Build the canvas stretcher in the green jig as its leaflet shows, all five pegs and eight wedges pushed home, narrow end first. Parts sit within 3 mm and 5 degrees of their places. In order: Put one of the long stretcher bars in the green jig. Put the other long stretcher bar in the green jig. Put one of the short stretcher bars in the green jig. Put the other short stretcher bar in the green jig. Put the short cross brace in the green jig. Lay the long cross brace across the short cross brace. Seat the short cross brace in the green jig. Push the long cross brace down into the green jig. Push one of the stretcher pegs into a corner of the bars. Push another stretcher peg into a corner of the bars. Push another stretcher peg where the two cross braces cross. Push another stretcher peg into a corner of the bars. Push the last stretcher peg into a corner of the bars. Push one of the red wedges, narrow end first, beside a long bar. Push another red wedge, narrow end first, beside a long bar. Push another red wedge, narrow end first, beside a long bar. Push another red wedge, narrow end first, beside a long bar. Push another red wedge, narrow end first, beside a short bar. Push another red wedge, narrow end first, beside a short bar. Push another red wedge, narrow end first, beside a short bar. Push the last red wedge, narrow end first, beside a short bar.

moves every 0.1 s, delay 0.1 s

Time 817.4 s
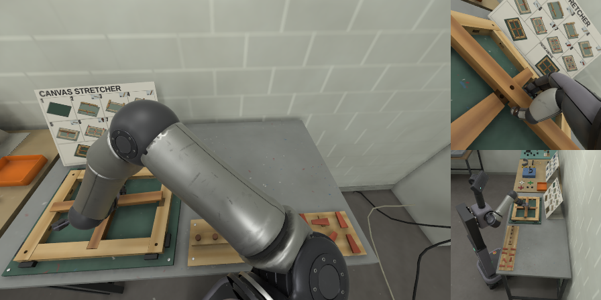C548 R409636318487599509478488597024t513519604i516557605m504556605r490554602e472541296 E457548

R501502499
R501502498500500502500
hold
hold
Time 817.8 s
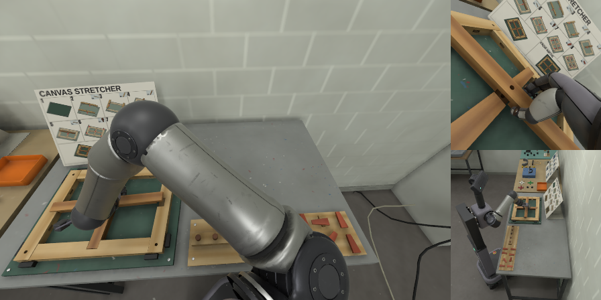C548 R409636318485598509478488597024t513519604i516557605m504556605r490554602e472541296 E457548

hold
hold
R501501499501500502500
R501502499502499503500
R501503499502499503500
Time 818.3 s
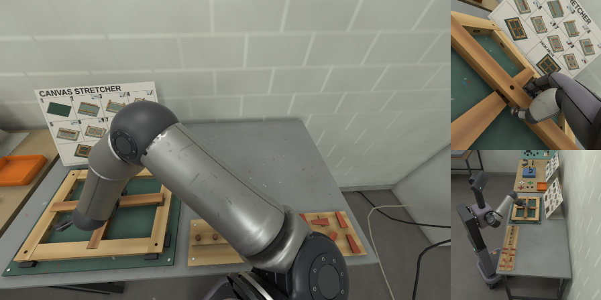C548 R409637317484598509478487597024t513519604i516557605m504556605r490554602e472541296 E457548

R500502499502499503500
R500502499501500503500
hold
R501502499500501502500t500523493i501487496m499494498r500498499
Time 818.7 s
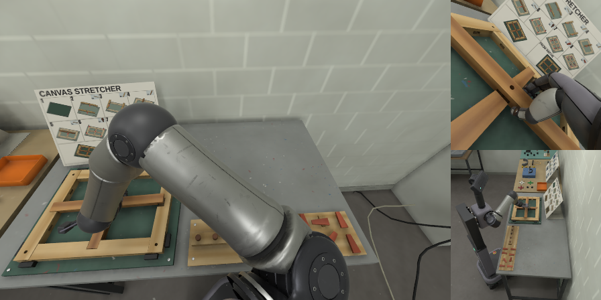C548 R409638318481597511478485596024t513519604i516557605m504556605r490554602e471542296 E457548

R501501498
R501501497
R501500495500501501500
R501499495
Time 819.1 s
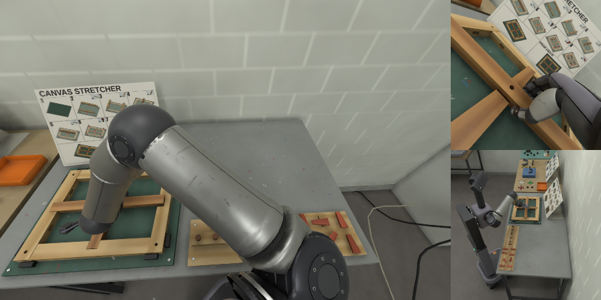C548 R409639317479597511479484597024t513519604i517557605m503556605r490555602e471542295 E457548

R501499495e500502502
R500500497497501500500
R500501499494501500500
R500502500493500500500
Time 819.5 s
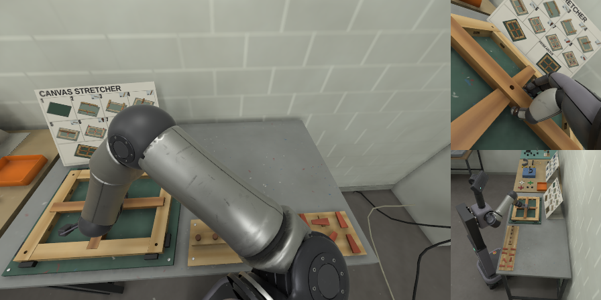C548 R409639316479597511480485597024t513520604i517557605m503556605r490554602e471542296 E457548

R500501501493500500500
R500501501494500500500
R500501501495500500500
R500503501
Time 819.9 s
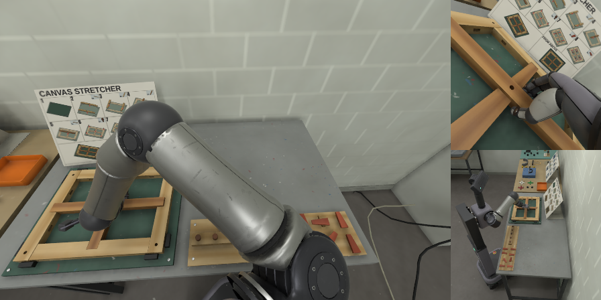C548 R409640316479598503481492598024t513519604i517557605m503556605r490555602e473543299 E457548

R500504501
R501504501r499499500
hold
hold
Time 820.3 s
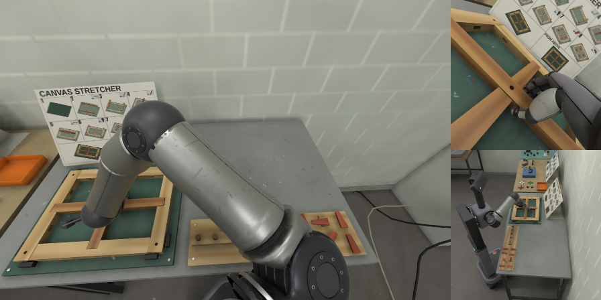C548 R409641317479598501481495598024t513519604i517557605m503556605r490555602e473544300 E457548

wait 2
R500500499t500512497i500494498m500497499
Rt499500500i500499500m500499500r501500500
Rt500498500i500501500m500502500r500502500
Rt500498500i500503500m500503500r500503500
Rt500497500i500504500m500504500r499505500
Rt500493500i500508500m500508500r500510500
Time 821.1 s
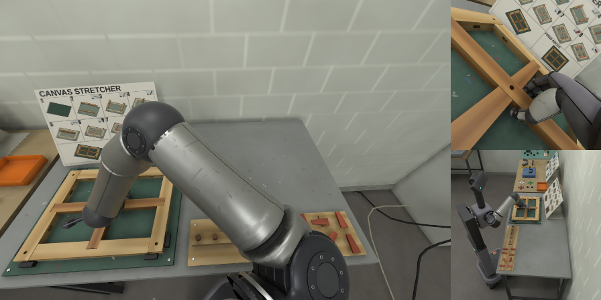C548 R409641317479598501481495598029t513517605i517559605m503558605r489556602e473544300 E457548

Rt500493500i500509500m500509500r500510500
Rt500496500i501508500
Ri501506500r500504500
hold
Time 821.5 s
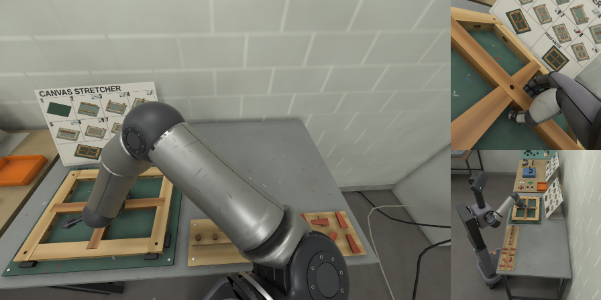C548 R409641317479598501481495598044t513511605i517568605m503567605r489567602e473544300 E457548

R500496500
R502491500
R502483500
R502474499
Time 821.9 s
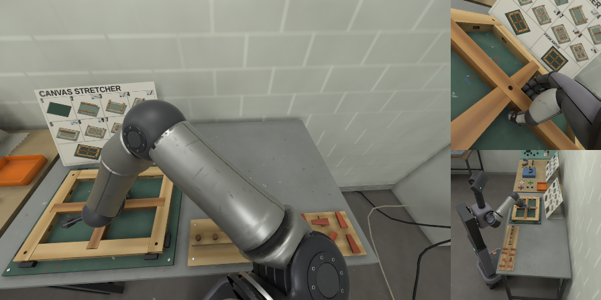C548 R410640317479598501481495598046t513510605i518571605m503568605r489568602e474543300 E457548

R501469498i500499500
R501469498i500497500
R501476499
hold
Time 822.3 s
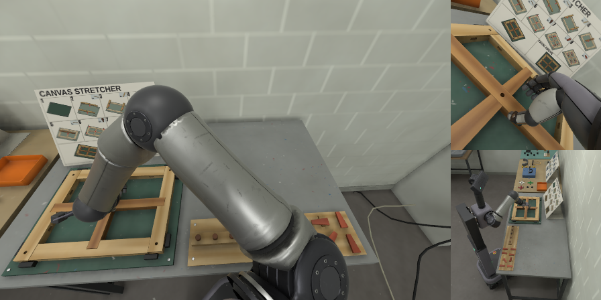C548 R410630317479598501481495598045t513510605i518569605m503568605r489568602e478536299 E457548

R500493499i500499500
hold
hold
hold
hold
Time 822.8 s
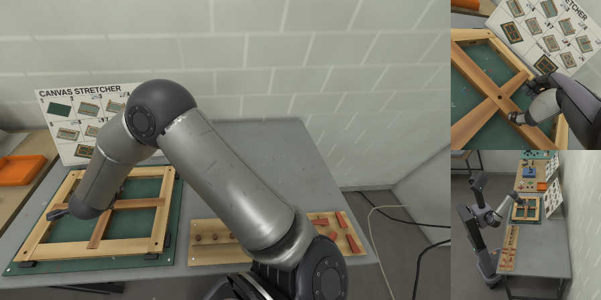C548 R410629317479598501481495598045t513510605i518568605m503568605r489568602e478535299 E457548

R500499500t500498500i500503501m501501500r500499500
Rt500492501i501510501m501507501r501487496
Rt500484500i501515500m501514501r501474483
Rt500482499i502515499m502519500r502468463
Rt500487498i501510499m502515499r502479460
Ri501506498
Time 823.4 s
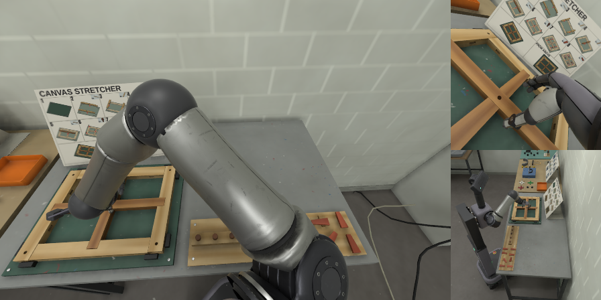C548 R410629317479598501481495598078t513494604i519585605m505584606r491537576e478535299 E457548

Rm500503499
Rr500500496
hold
B501505496
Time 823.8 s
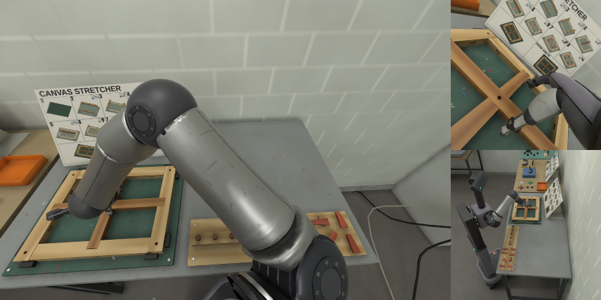C548 R410629317479598501481495598080t513490603i520586605m505589605r492534556e478535299 E457548

B503514490
B506524482
B508532475
B511540469
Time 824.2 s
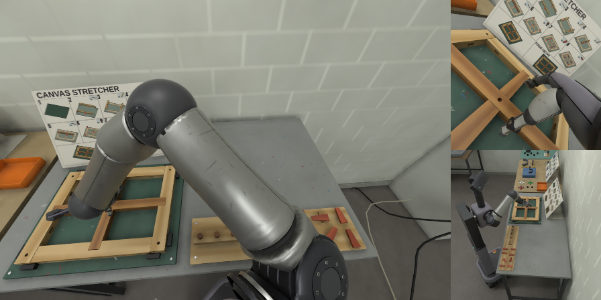C548 R410628316479598501481495598080t513490603i520586605m505589605r492534556e477535298 E457548

B513548463
B514554458
B516559455
B517563452
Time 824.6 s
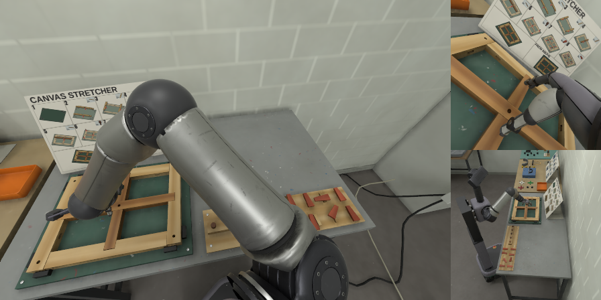C548 R410629317479598501481495598080t513490603i520586605m505589605r492534556e478535299 E457548

B518565450
B518565449
B518565449
B518563451
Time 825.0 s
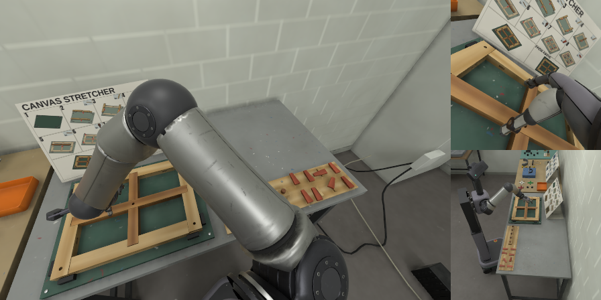C548 R410629317479598501481495598080t513490603i520586605m505589605r492534556e477535298 E457548

B517560454
B515555458
B513549462
B511541468
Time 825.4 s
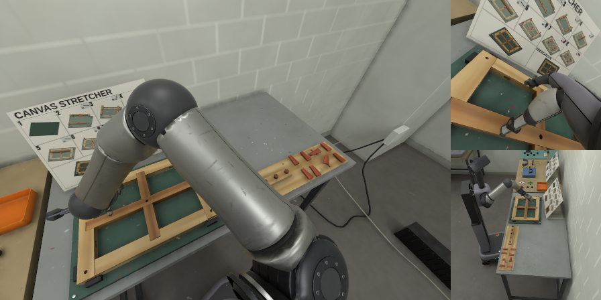C548 R410629317479598501481495598080t513490603i520586605m505589605r492534556e479535299 E457548

B508533474
B506525481
R502499500 B504516488
hold
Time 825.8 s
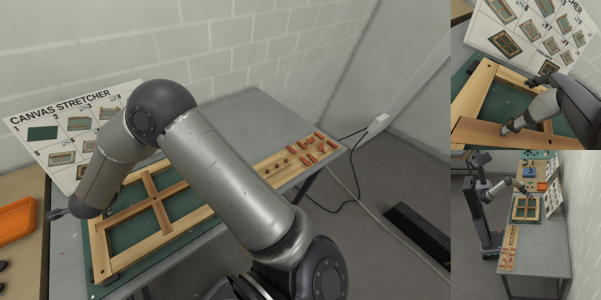C548 R410629317479598501481495598080t513490603i520586605m505589605r492534556e479535299 E457548

hold
hold
hold
hold
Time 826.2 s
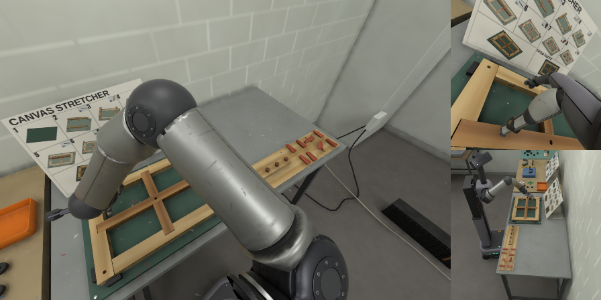C548 R410629317479598501481495598080t513490603i520586605m505589605r492534556e478535299 E457548

hold
hold
hold
R506499502498496499500t500508501i500494500m500491500
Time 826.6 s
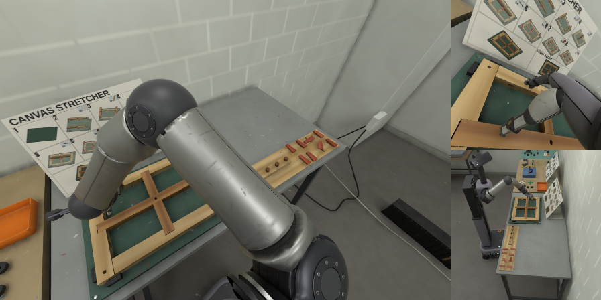C548 R410629317479598501481495598080t513490603i520586605m505589605r492534556e478535299 E457548

R512499505495491496500t500511501i500490500m500488500
R527499512491481492500t500514501m500488500
R541499518487472489500t500512500i500491499m500488500
R553499522486465488500t500512500i500490500m500488500
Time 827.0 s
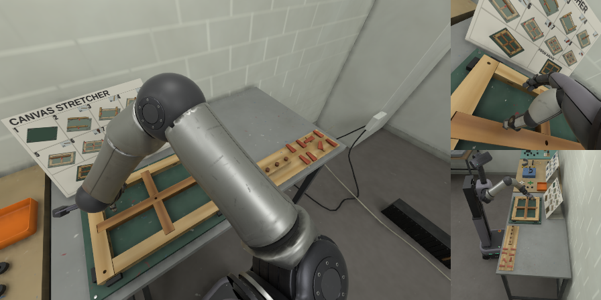C548 R415629319485599493469502595062t513502605i519576606m505577605r492534556e487533305 E457548

R561499522487461489500t500512500i500489500m500488500e572501544
R567499522489458490500t500503500i500495500m500495500e582510544
R574500522492457492500t500511498i500495499m500496499r500500499e593521541
R579500521495457496500t500502500i500496500m500496500e601531533
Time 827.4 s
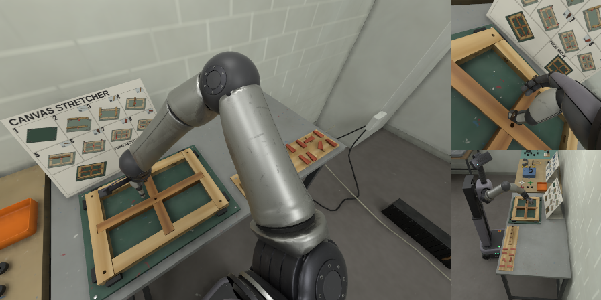C548 R435629326504597476435521573040t513513605i519565605m505565605r492534556e511535319 E457548

R583500519497459499500t500503500i500496500m500495500e608540522
R585499516499462503500t500506500i500496500m500496500e613549508
R587500513500466506500t502523494i499489498m500490497r500500498e614561493
R578500508501471507500t500506499i500497499m500497499r500500501e604571481
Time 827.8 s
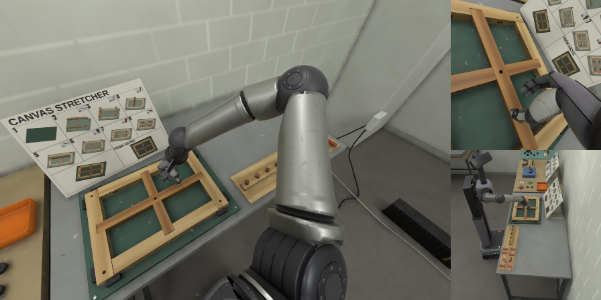C548 R462628333515596478411523539028t513519604i519560605m505560605r492534555e546548323 E457548

R565501504502477507500t499494501i501502501m500502501r500500501e586581473
R551501501502482506500i501506501e565597469
R543501500502485505500e545600465
R550501502504486505500e534599454
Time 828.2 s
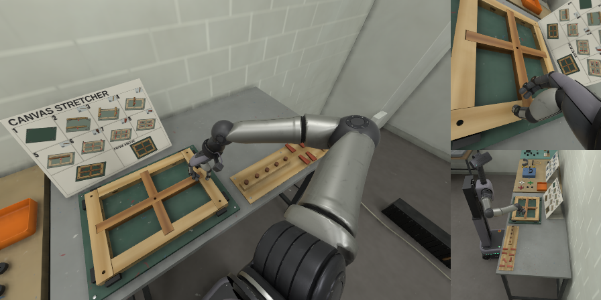C548 R482628335511598483402514516028t512520604i520560605m505560605r492534555e570577314 E457548

R567501504506486507500e528589440
R579501505508487507500e524576431
R583501503510489507500
R571501501510492505500
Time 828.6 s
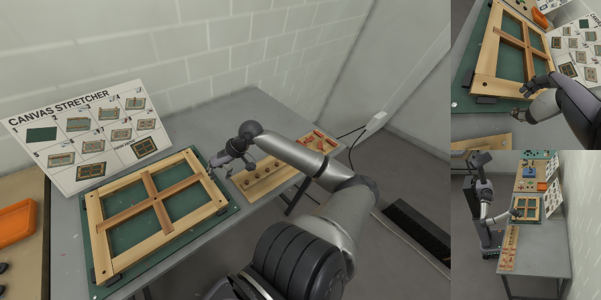C548 R498628336505599489400505503030t512518605i520561605m505561605r492534555e577598300 E457548

R553501500509494503500
R534500500
hold
hold
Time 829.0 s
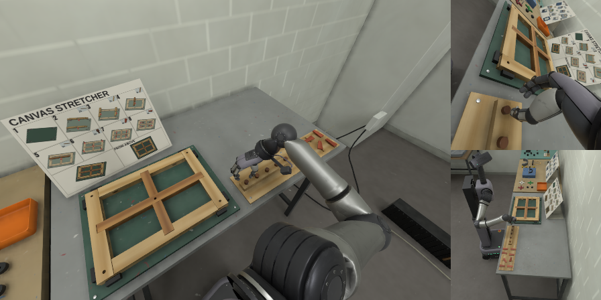C548 R517629337499600499400499495030t512518605i520561605m505561605r492534555e581609284 E457548

R502500500501500499500
hold
R500500500
hold
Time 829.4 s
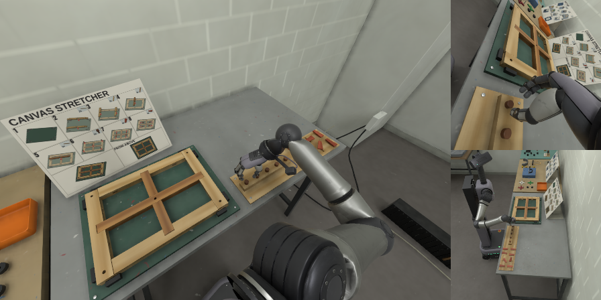C548 R518629337499600500400499494030t512518605i520561605m505561605r492534555e581609283 E457548

hold
R499505500500500499500
R498515500
R497522500e498505496
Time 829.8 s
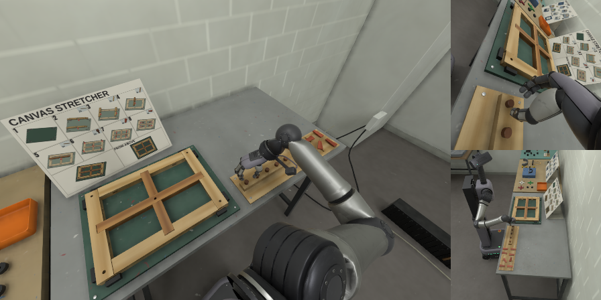C548 R518630337500600500400500494030t512518605i520561605m505561605r492534555e581609283 E457548

R498524500e498506495
R498519500e498506496
hold
R499505500
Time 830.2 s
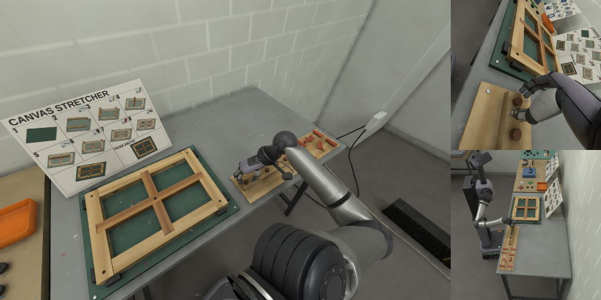C548 R518637337500600500400500495030t512518605i520561605m505561605r492534555e580610282 E457548

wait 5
R499500500
hold
hold
Rt501502500m500499500
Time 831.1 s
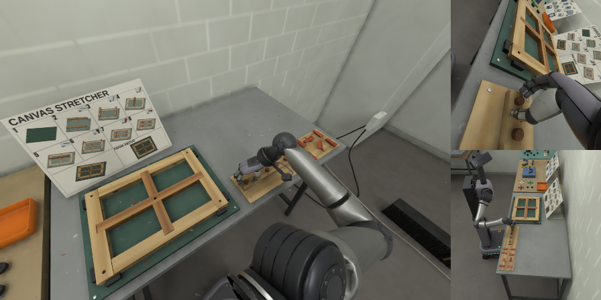C548 R518637337500600500400500494030t512518605i520561605m505561605r492534555e580610282 E457548

R498499500t501506500i500496500m500495500
hold
Rt500505500i500496500m500495500
R499500500t500504500i500496500m500495500
Rt500504500i500496500m500495500
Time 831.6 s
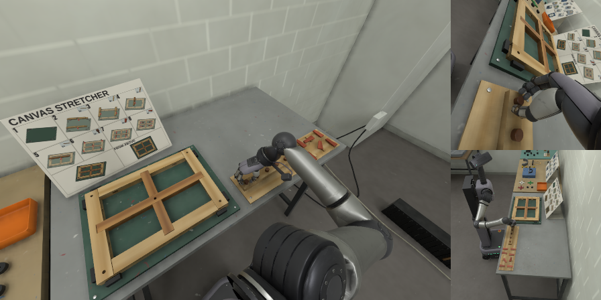C548 R518637337500600500400500495019t513524605i520557605m505555605r492534555e580610282 E457548

Rt500504500i500496500m500495500
Rt500504500i500496500m500495500
Rt500505500i500496500m500495500
Rt499500500i500495500m500499500
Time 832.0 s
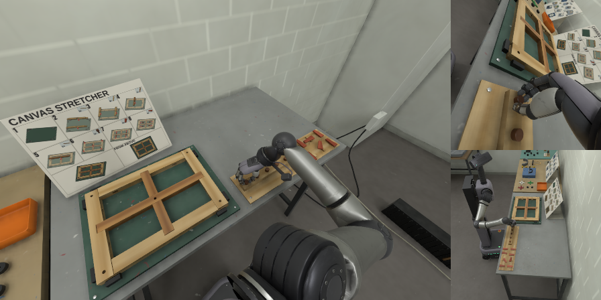C548 R518637338500600500400500494011t513527605i520552605m505550606r492534555e580610282 E457548

Rt500503499i500499500m500498499
Rt500508497i499498499m500497498r500500499
Rt501511497m500496498r500500497
Rt501508498m500497499
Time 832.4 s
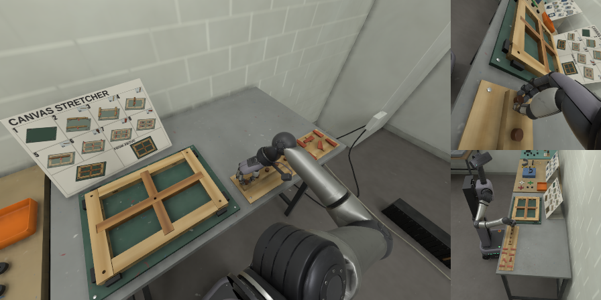C548 R518637338500600500400500494009t513528604i520552606m505548605r492534555e580610282 E457548

Ri499496499m500496499
Rr500500498
Ri499495498m500496498r500500498
Rt500508498r500500498
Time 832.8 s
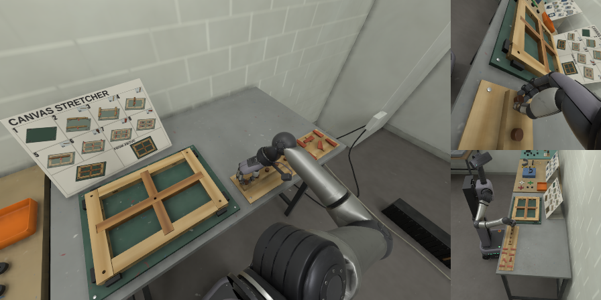C548 R518637338500600500400500495008t513529605i520552606m505548606r492534552e580610282 E457548

Rr500500498
Rr500500498
R499497499t501509497r500501498
R499493499r500501498
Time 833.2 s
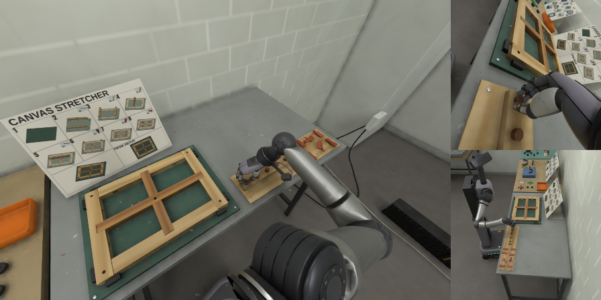C548 R518637338500600500400500495008t513529605i520551605m505548605r492534549e580610282 E457548

R499489499
R499487499t501509497m500496498r500501499
R499483500r500501499
R499478500i499495499
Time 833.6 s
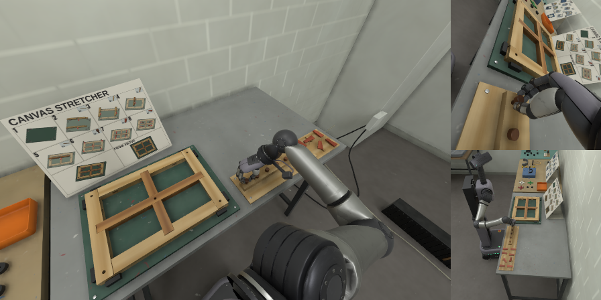C548 R518634337500600500400500494008t513529604i520552605m505548605r492535548e581609282 E457548

R499475500t501510497m500495498e498496509
R499474500
R499480499i499494498
R499487499
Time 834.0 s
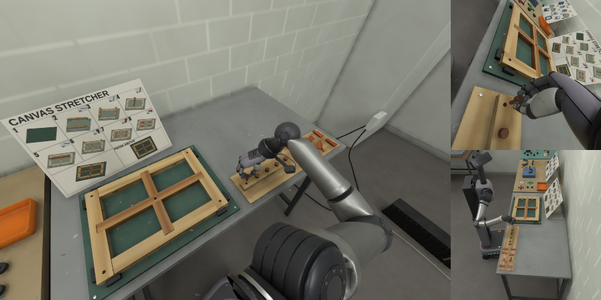C548 R518626338500600500400500494008t513529604i520552605m505548605r492536547e581608285 E457548

hold
hold
R499499500
hold
hold
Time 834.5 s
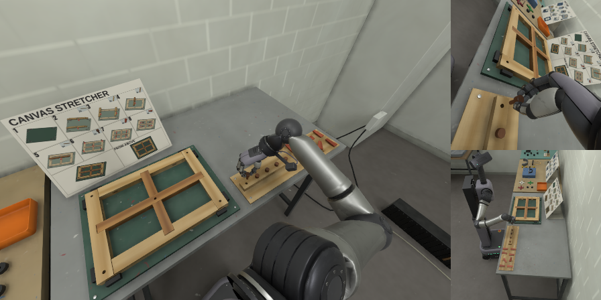C548 R518625337500600500400500495008t513529604i520551605m506548605r492536547e581607286 E457548

R495500499
R489500499
R475499497
R459499496
R442500494e492484533
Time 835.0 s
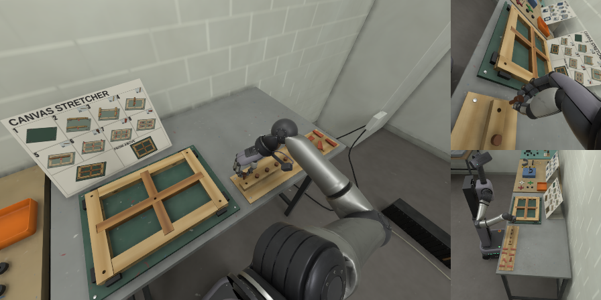C548 R511625337500600500400500494008t513529604i520551605m506548605r492536547e580606289 E457548

R429500492e488474544
R423500491500500501500e485457552
R422500491e479431559
R425500491
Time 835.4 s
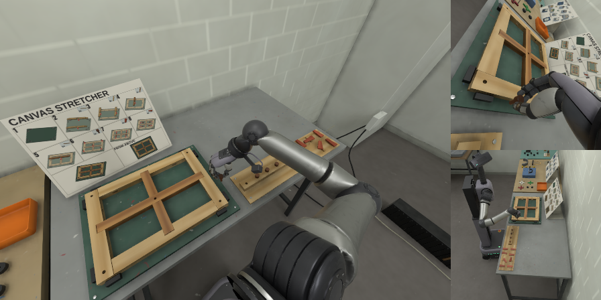C548 R492625335501600500400501494008t513529604i520551605m506548605r492536547e577599300 E457548

R429500492e455395555
R432501493499501502500e440400545
R427501491
R421501490
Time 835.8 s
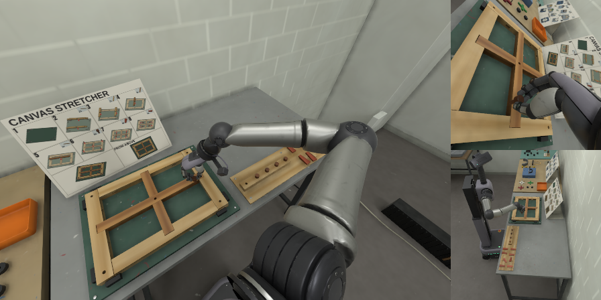C548 R467625333500600500400500494008t513529604i520551605m506548605r492536547e559561321 E457548

R416501490500500502500
R414501489
R413501488
R413500487500499502500
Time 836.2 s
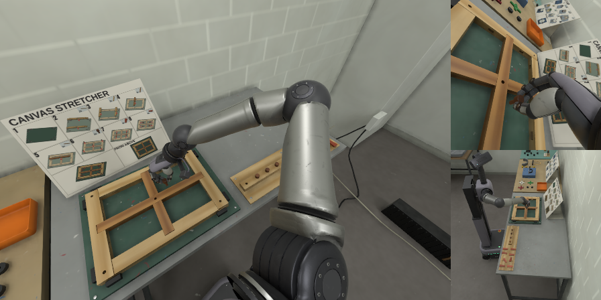C548 R445625331500600500400500495008t513529604i520551605m506548605r492536547e538549326 E457548

R413500487
R414500487500500503500
R414500488
R415499488e430528485
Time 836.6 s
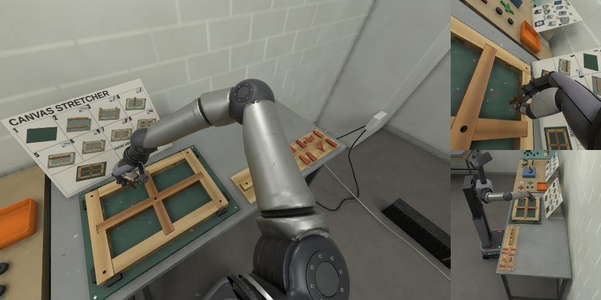C548 R415626328499600500400499494008t513529604i520551605m506548605r492536547e505550325 E457548

R418499489499500502500e433534481
R425500489e438536477
R439502491
R455506492
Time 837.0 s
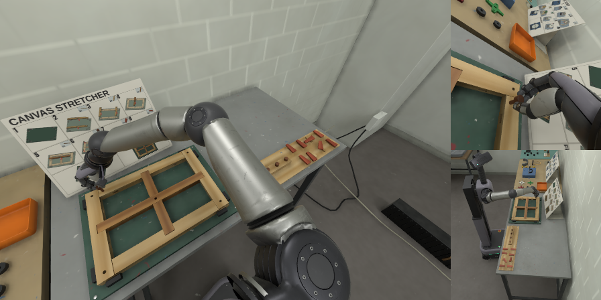C548 R393626325498600499400498494008t513529604i520551605m506548605r492536547e490558321 E457548

R472510495
R486514497
R494512499
R498507499
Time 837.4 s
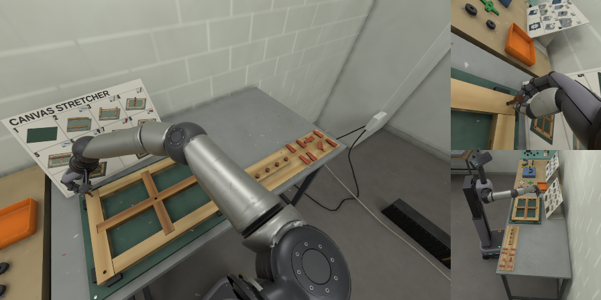C548 R384630324497600499400497494008t513529604i520551605m506548605r492536547e479567315 E457548

hold
R500500498501500501500
hold
hold
